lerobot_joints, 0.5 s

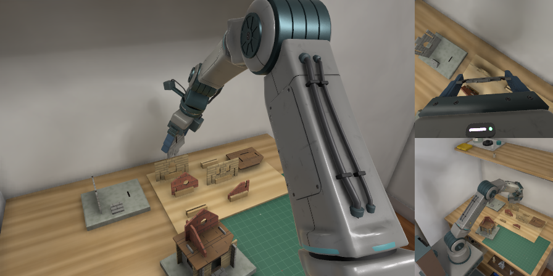R joints 14 42 7 82 23 40 -64, 725 -32 151, 34 28 -90, 63 -77 0, 96. Torso joints 529. Base. Camera 23 202 592, 77 -38 -51, -43 -90 1
{"j1.pos": 13.6, "j2.pos": 42.5, "j3.pos": 7.0, "j4.pos": 81.7, "j5.pos": 23.0, "j6.pos": 40.3, "j7.pos": -64.1, "grip.pos": 87, "t1.pos": 529.4, "forward.pos": 0.0, "left.pos": 0.0, "turn_left.pos": 0.0}

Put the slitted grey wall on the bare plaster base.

{"j1.pos": 13.2, "j2.pos": 45.0, "j3.pos": 13.8, "j4.pos": 78.2, "j5.pos": 19.6, "j6.pos": 47.7, "j7.pos": -77.1, "grip.pos": 74, "t1.pos": 529.2, "forward.pos": 0.0, "left.pos": 0.0, "turn_left.pos": 0.0}
